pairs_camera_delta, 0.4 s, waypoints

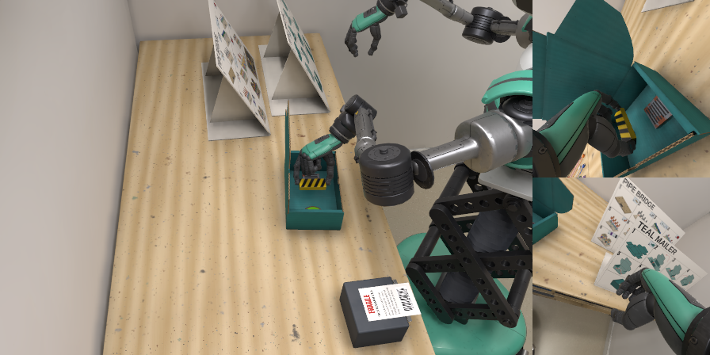R 289 -376 1441, 10 68 72, -99 -1 14, 28, tips 15 25 124, 21 68 125, 4 68 125, -13 69 122, -28 71 110. L 124 8 1276, -2 93 37, 100 2 1, 43, tips 16 -9 124, 15 -89 126, 6 -45 63, -10 -43 56, -22 -42 51. Base. Camera 1001, 2 -68 -73

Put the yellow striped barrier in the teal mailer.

R: position x=+0 y=+0 z=+0 grip=+1 thumb thumb_x=+0 thumb_y=+0 thumb_z=+0 index index_x=+0 index_y=+0 index_z=+0 middle middle_x=+0 middle_y=+0 middle_z=+0 ring ring_x=+0 ring_y=+0 ring_z=+0 little little_x=+0 little_y=+0 little_z=+0 | L: position x=-1 y=+31 z=+32 rotation rx=+0.2 ry=-0.1 rz=+0.2 grip=-15 thumb thumb_x=+1 thumb_y=-15 thumb_z=-1 index index_x=+1 index_y=+15 index_z=+0 middle middle_x=+0 middle_y=+0 middle_z=+0 ring ring_x=+0 ring_y=+1 ring_z=+0 little little_x=+1 little_y=+0 little_z=+0 | base forward=+0 left=+0 turn_left=+0.0
